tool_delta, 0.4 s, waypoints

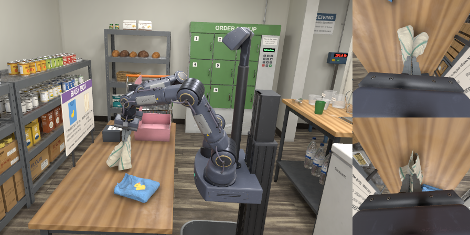R -237 504 1321, -17 95 -26, 98 18 -1, 7. L -238 503 1227, -17 95 26, -98 -18 1, 2. Base. Camera 666, 1 30 95, 100 -4 0

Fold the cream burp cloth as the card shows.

R505529519505501498499 L506471518494500501498 B500500500
